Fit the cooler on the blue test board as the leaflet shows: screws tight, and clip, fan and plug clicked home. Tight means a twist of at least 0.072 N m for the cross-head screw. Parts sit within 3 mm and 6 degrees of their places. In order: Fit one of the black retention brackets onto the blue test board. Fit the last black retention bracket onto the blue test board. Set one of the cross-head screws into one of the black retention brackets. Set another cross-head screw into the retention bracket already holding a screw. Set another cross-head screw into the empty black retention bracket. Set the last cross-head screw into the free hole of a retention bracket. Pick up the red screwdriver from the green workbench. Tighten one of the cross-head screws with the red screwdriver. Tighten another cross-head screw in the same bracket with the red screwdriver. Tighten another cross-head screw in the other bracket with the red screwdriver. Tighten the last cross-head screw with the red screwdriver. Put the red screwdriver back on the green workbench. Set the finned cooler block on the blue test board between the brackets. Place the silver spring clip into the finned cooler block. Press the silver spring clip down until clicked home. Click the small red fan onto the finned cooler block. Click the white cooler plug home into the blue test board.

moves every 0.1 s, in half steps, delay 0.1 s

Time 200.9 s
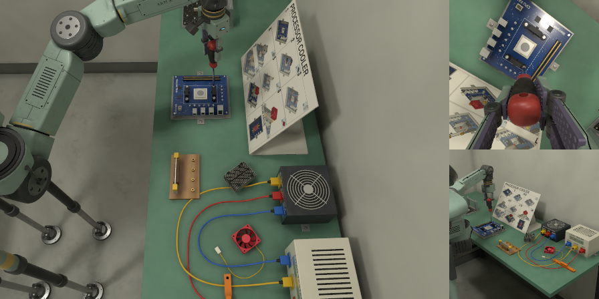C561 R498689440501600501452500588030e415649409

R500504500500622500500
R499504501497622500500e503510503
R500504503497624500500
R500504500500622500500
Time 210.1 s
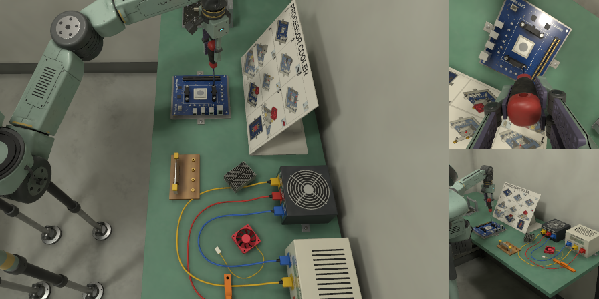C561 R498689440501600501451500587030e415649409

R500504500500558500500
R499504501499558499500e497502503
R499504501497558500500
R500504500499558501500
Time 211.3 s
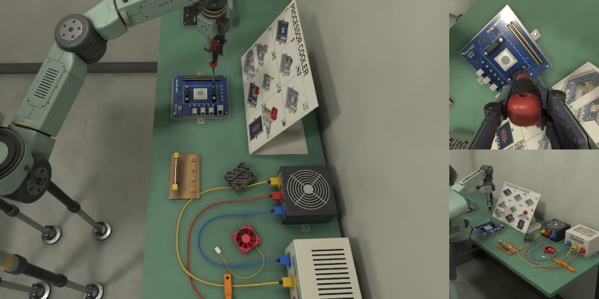C561 R498689440501600500564500577030e416652410

R500504500500560500500e500502500
R500504500500558500500
R500500500500484500500
hold
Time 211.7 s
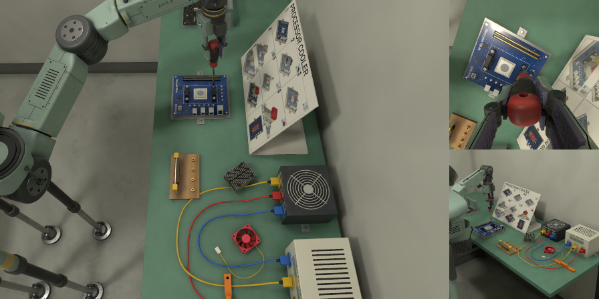C561 R498689441501600499587500549030e416653410

hold
hold
hold
R501502501500522500500
R501502501499542501500
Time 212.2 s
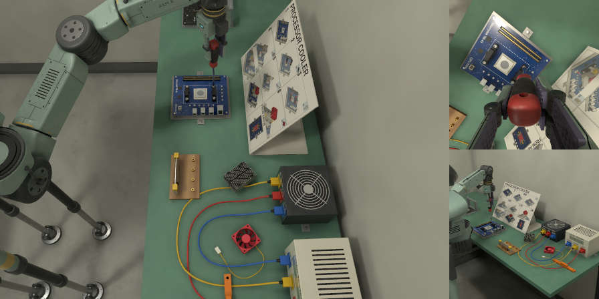C561 R498689441501600499577500564030e416653410

R500502500499534501500
R500502500500514500500
hold
hold
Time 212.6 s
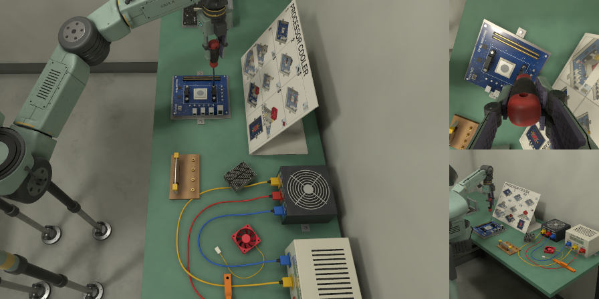C561 R498689441500600499588500547030e417654410

R500490497500492500500
R500480494500476500500
R500476492500440500500e500480494
R502482490500404500500e495480494
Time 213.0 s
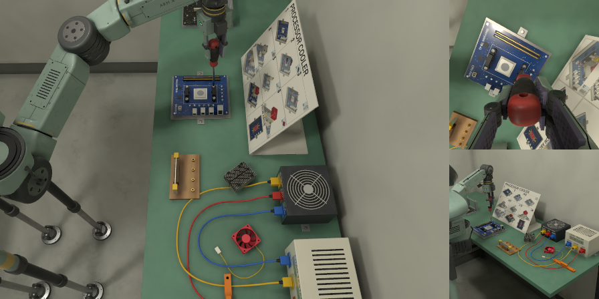C561 R498688440500600499585500553030e417653410

R501488489500386500500e494484497
R501492489500382500500e493488498
R501492489500384500500e494486497
R501490486500384500500e496484496
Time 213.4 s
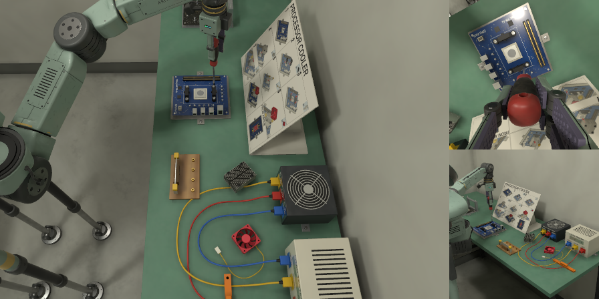C561 R498685438501600500526500596030e416650409

R501494486500384500500e496486496
R501494486500382500500e496484496
R501496486500382500500e496484496
R501496486500382500500e496486496
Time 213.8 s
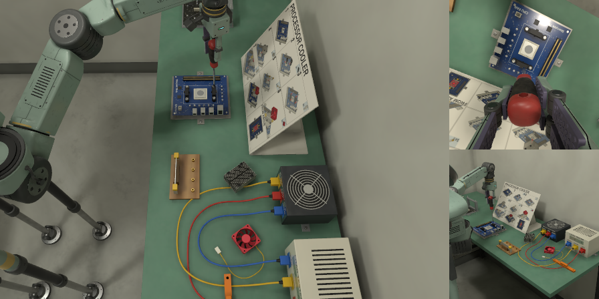C561 R499684435501600501447500585030e415647408

R502500487499384499500e496486496
R502500487500384500500e497486494
R499502487500384500500e497484494
R501504486500384500500e497484494
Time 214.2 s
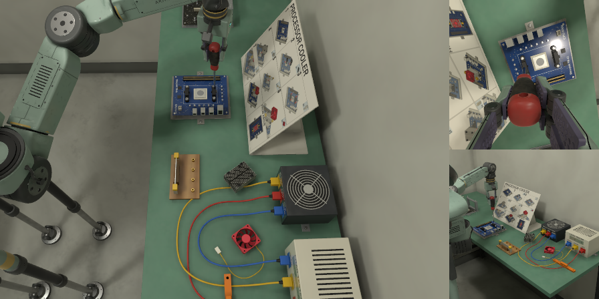C561 R499684432500600501401500516030e414644407

R501506486500382500500e496484493
R501506486500384500500e499496499
R501506486500386500500e499506501
R499506487500388500500e499500501
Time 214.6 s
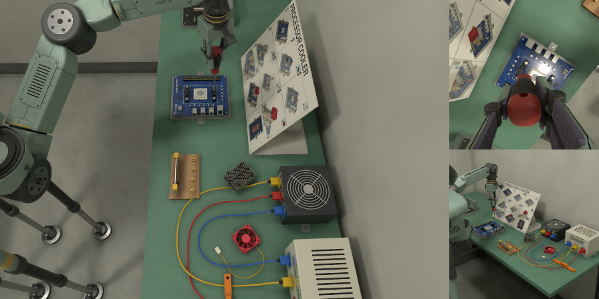C561 R499685429499600501421500438030e414641406

R501504489500410500500e497492497
R502502493500436500500e499490496
R502502496499464499500
hold
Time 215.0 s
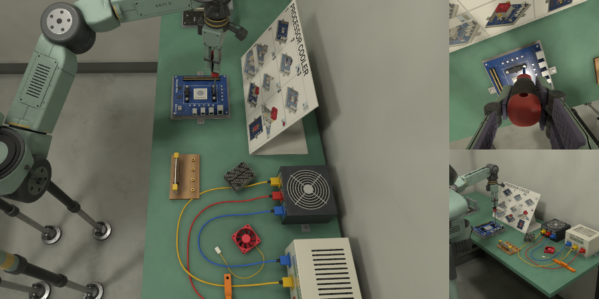C561 R499686427498600500475500403030e413640406

R499498501500498500500
R500498500
R500500500
R497504500500492500500
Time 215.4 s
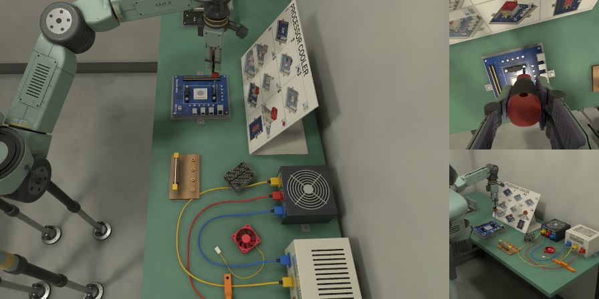C561 R499686427499600500481500402030e413640406

R497508500500484500500
R497514500500488500500
R500518500500502500500
R500512500500544500500
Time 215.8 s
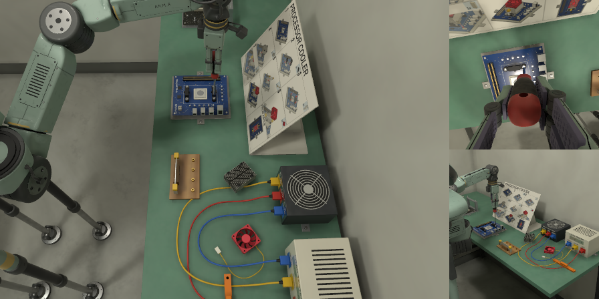C561 R499687427499600500488500401030e413640406

R500504500500588500500e500514506
R500506500499612501500
R500504500499616501500e498518507
R500502500500618500500
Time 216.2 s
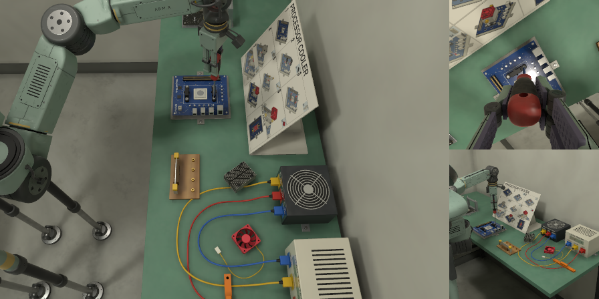C561 R499689427499600501442500418030e412643408

R500502500499616501500e495518507
R500504500499614501500
R500504500499614501500e500514506
R500504500499616501500
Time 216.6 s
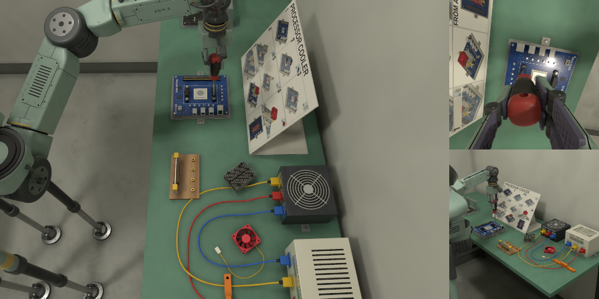C561 R499689427499600501401500487030e412647409

R499504501499614501500e497516506
R500504500499614501500
R499504501500616500500e500514506
R500502500500614500500
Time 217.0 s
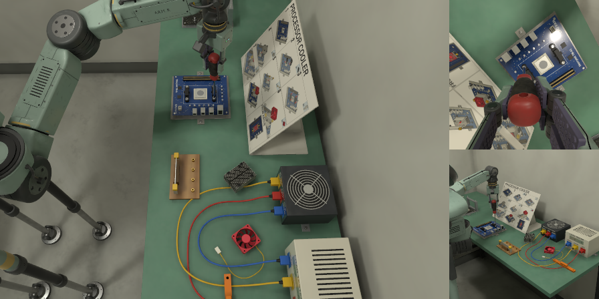C561 R499689427500600501424500565030e412650410

R500502500499614501500e503512503
R500504500499616501500
R500504500500616500500e501512504
R500504500500614500500
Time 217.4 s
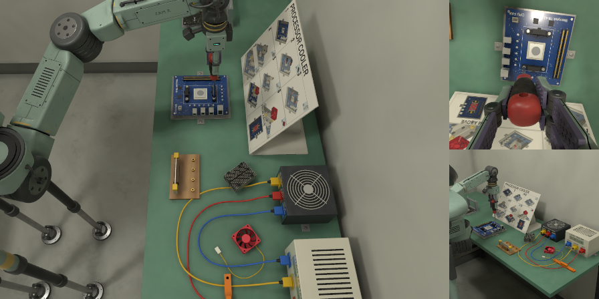C561 R499689427501600500495500600030e413653411

R500504500499614501500e501514501
R500504500499616501500
R500504500499614501500e503510500
R500502500499616501500e499490496
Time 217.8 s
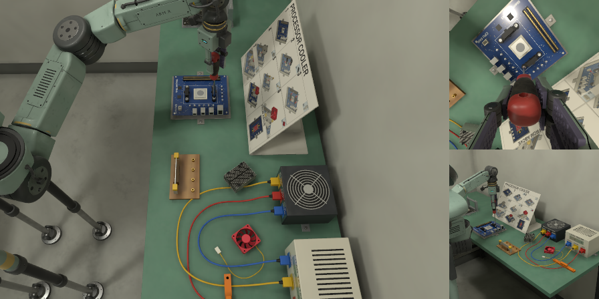C561 R499689427501600500569500572030e414655412

R500502500499614501500e499488496
R500502500500616500500e501496499
R500502500500616500500
R500502500500616500500e507510502
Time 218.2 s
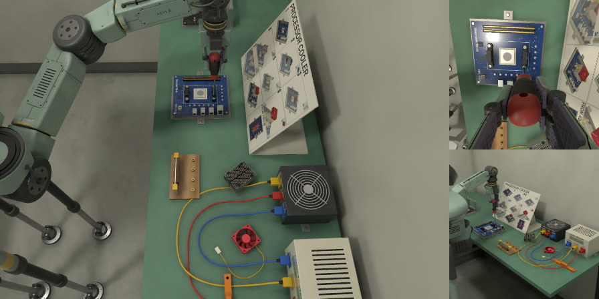C561 R499689427500600499600500498030e414654411

R500504500499616501500
R500504500499614501500e503508500
R500504500500608500500
R500502500500570500500
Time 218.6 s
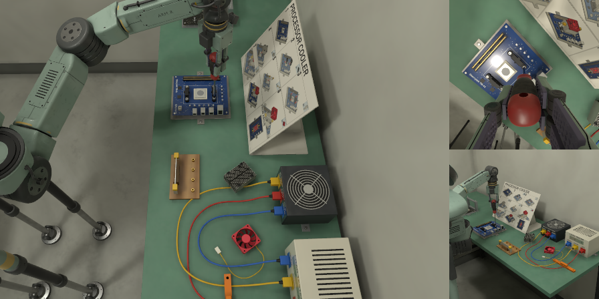C561 R499689427499600499567500425030e415656412

R500502500499528501500
hold
hold
R500494500500498500500
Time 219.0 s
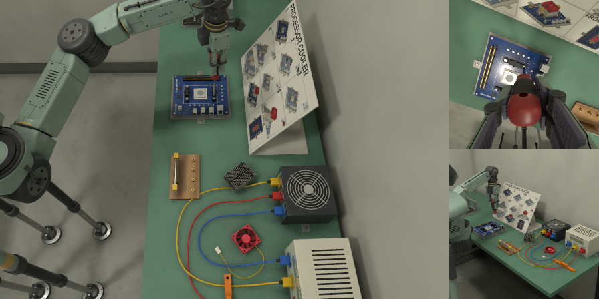C561 R499689427499600500539500408030e415657412

R500488500500490500500
R500488500500450500500e499484496
R500492500500406500500e496484496
R500498500500382500500e496488498
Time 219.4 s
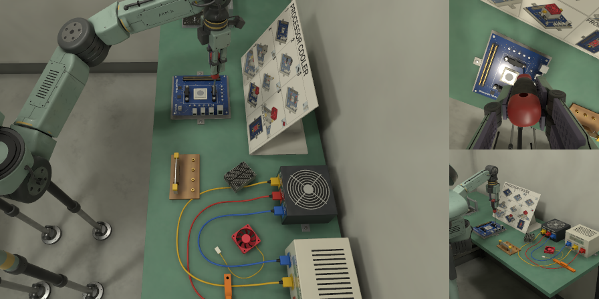C561 R499687427499600499551500414030e415655411

R500500500500382500500
R500500500500382500500e493488498
R499500501500378500500
R499498501500376500500
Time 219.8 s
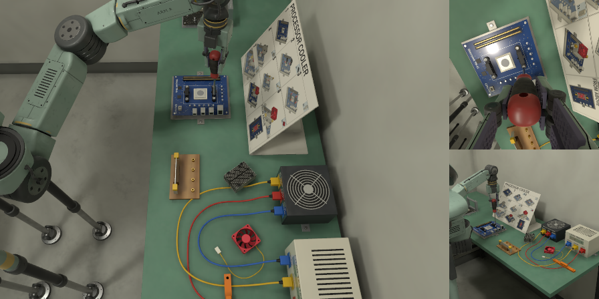C561 R499687427500600499598500481030e414653411

R500498500500378500500e493488498
R501500499500378500500
R499500499500380500500e494484497
R500500500500380500500
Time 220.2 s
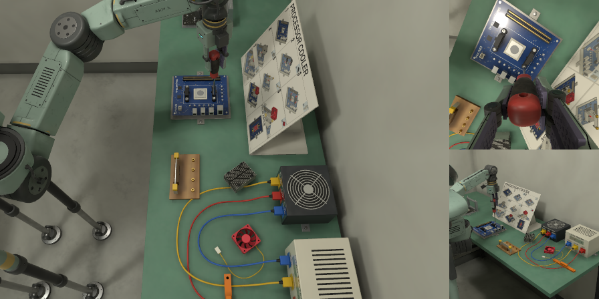C561 R499687427501600499577500564030e413651411

R500498500500380500500e496482496
R500498500500380500500
R500500500500378500500e497480494
R500502500500380500500
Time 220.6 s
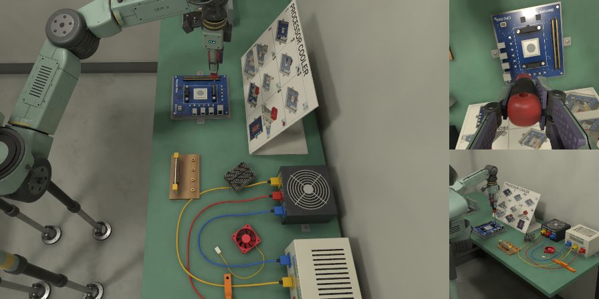C561 R499687427501600500501500600030e412648410

R500498500500380500500e499480493
R499498499500378500500
R500498500500378500500e499480490
R500500500500378500500
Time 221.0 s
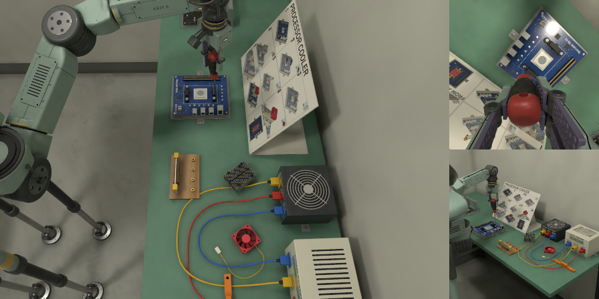C561 R499687427501600501425500566030e412644409

R500500500500376500500
R500500500500376500500e504500499
R500500500500388500500
R500508500500426500500
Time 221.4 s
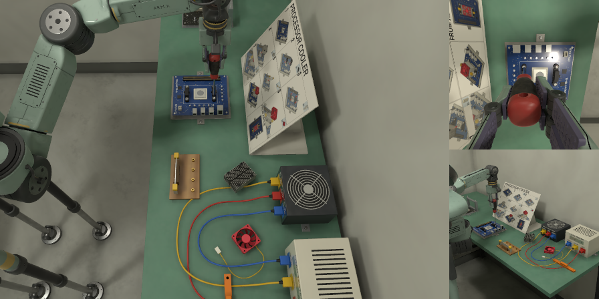C561 R499687427500600501401500486030e412642407

R500514500500478500500
R500512500500542500500
R500504500500592500500e498512507
R500504500500616500500
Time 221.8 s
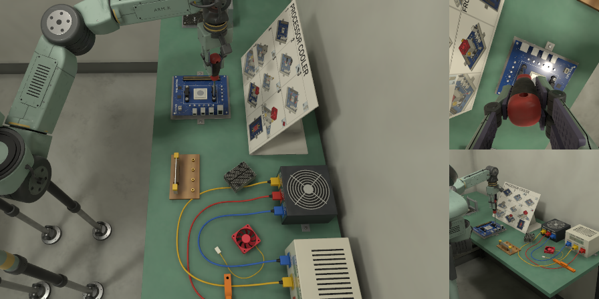C561 R499689427499600501406500466030e412644408

R500504500499620501500e498516507
R500504500499622501500
R500504500499622501500e497518506
R499504501500624500500
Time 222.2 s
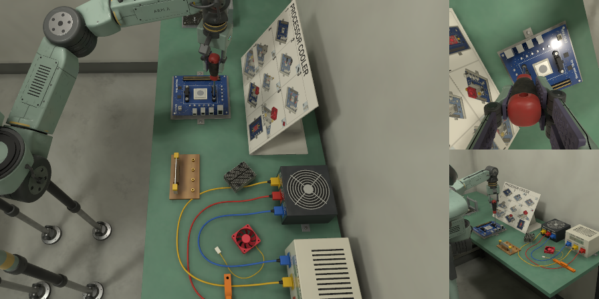C561 R499689427500600501411499546030e412647409

R499504501499624501500e500508503
R500504500499622501500
R500504500500622500500e501510504
R500504500500622500500
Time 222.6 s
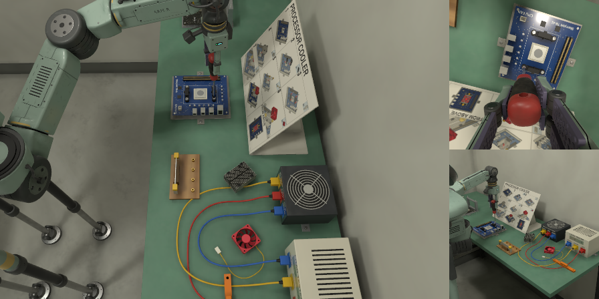C561 R499689427501600500480500598030e412649410

R500504500499624501500e503514503
R500504500499624501500
R500504500499620501500e504514502
R500504500497622500500
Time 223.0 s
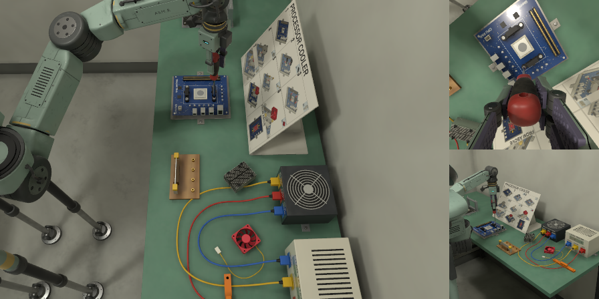C561 R499689427501600500561500579030e413652411

R500504500499622501500e507514502
R500504500499624501500
R500504500499622501500e503510500
R500504500499622501500e504502499
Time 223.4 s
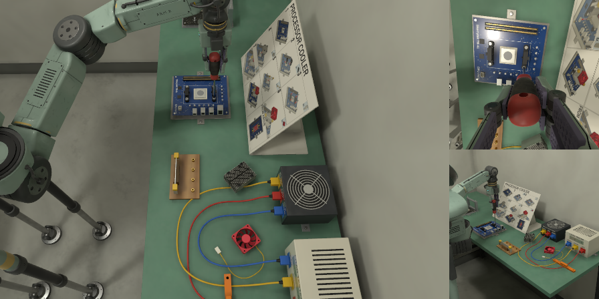C561 R499689427500600499600500504030e414655412

R500504500499622501500e500496497
R500504500499624501500
R500502500499616501500e503508500
R500496500500576500500
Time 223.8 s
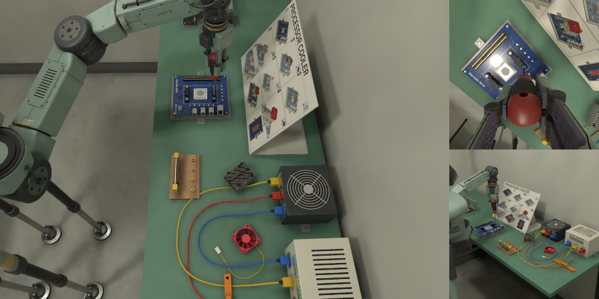C561 R499689427499600499568500427030e414655411

R499488499500524500500
R500486500500456500500
R500492500500406500500e499486496
R500498500500384500500e494486497
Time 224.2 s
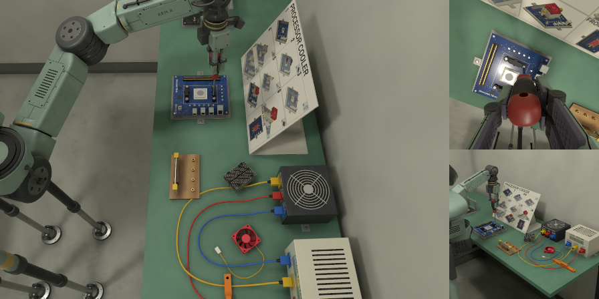C561 R499687427499600499551500414030e415655411

R500498500500380500500
R500500500500380500500e493488498
R500502500500376500500
R499500501500376500500e493486498
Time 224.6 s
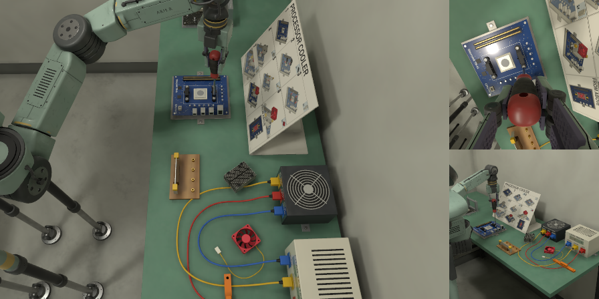C561 R499687427500600499598500481030e414652411

R500498500500378500500
R500498500500378500500e494484497
R501500499500378500500
R499500499500378500500e493482495
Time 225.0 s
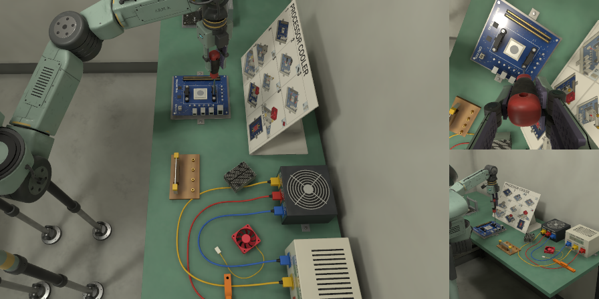C561 R499687427501600499578500563030e413650410

R500500500500380500500
R499498501500378500500e496480493
R500498500500378500500
R500498500500378500500e498478491
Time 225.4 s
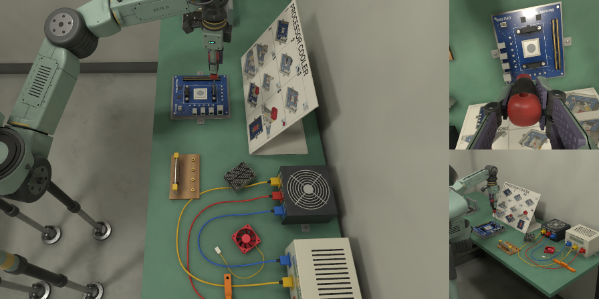C561 R499687427501600500502500600030e412647409

R500500500500376500500
R500500500500380500500e500480492
R500500500500380500500e503496497
R500498500500382500500
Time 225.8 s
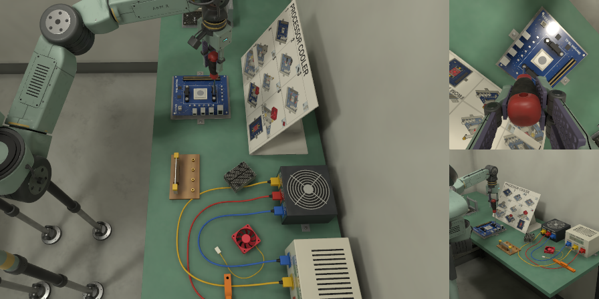C561 R499688427500600501424500565030e411643408

R500500500500376500500
R500500500500376500500e504498499
R500500500500386500500
R500500500500428500500
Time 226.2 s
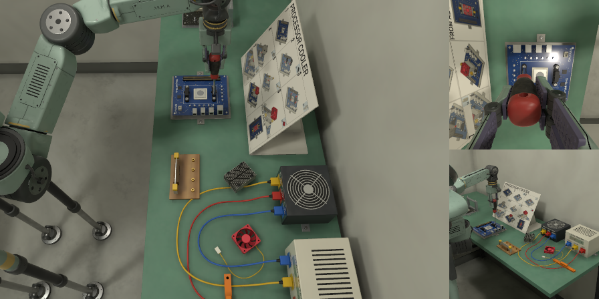C561 R499687427500600501401500484030e412642407

R500498500500470500500
hold
R500500500
R500502500
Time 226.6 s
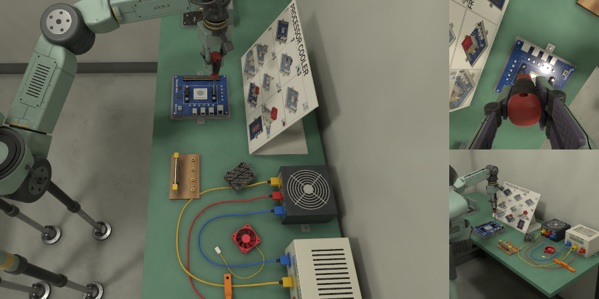C561 R499687427499600501412500453030e412642407

R499508499
R499514499500508500500
R500512500500548500500
R500506500500592500500
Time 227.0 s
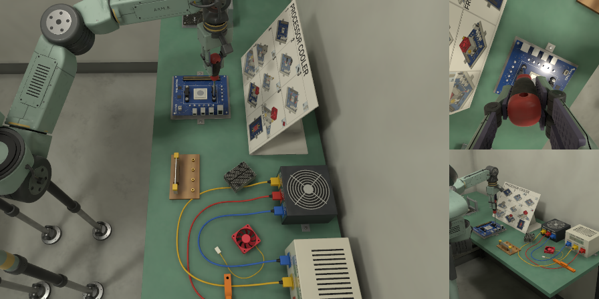C561 R499689427499600501409500459030e412643408

R500504500500616500500e501520510
R500504500499622501500
R500504500499624501500e498520507
R499504501500622500500
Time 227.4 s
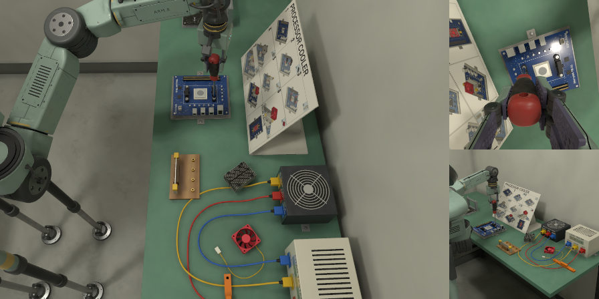C561 R499689427500600501407499537030e412647409

R499504501499624501500e500516506
R501504501499624501500
R500504500500622500500e503514506
R500504500500622500500
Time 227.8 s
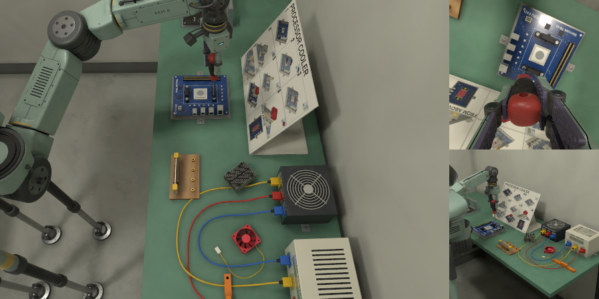C561 R499689427500600501468500595030e412650411

R500504500497624500500e500512503
R501504501499624501500
R500504500499624501500
R500504500497622500500e503514503
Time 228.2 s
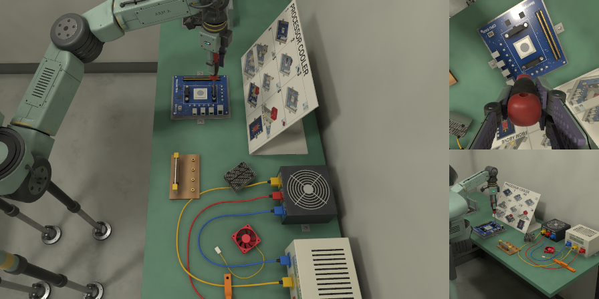C561 R499689427500600500552500585030e413653411

R500504500497624500500
R500504500499622501500e506510500
R501504499499622501500e502494496
R500504500499624501500e496490496
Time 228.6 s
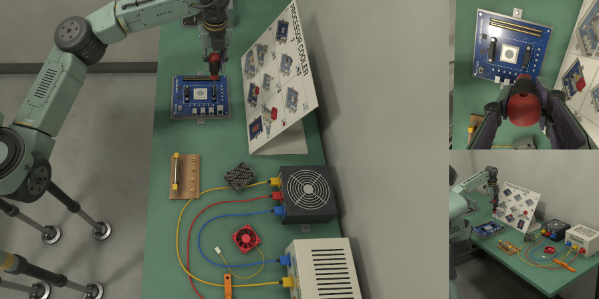C561 R499689427500600499599500516030e414655412

R499504499499624501500
R500504500499622501500e506508500
R500504500499624501500
R500502500499614501500e503506500
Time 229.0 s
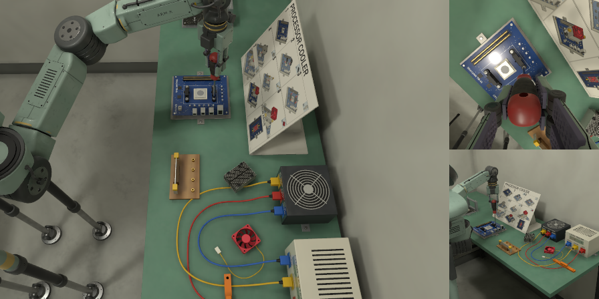C561 R499689427499600499576500435030e414655411

R500496500500576500500
R500488500500524500500
R500486500500458500500
R500492500500408500500e499488496
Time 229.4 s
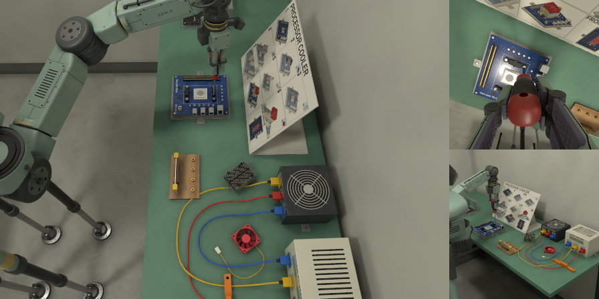C561 R499688427499600500544500410030e415655411

R500498500500382500500e494488497
R500498500500380500500
R500500500500378500500e493488498
R500500500500378500500
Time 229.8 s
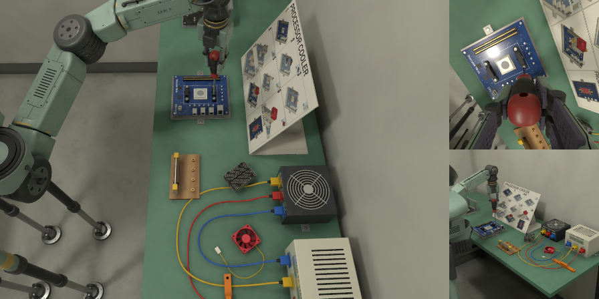C561 R499687427500600499596500471030e414653411

R499500501500378500500e493486498
R499500499500378500500
R499500499500378500500e493488498
R500500500500378500500e493484495
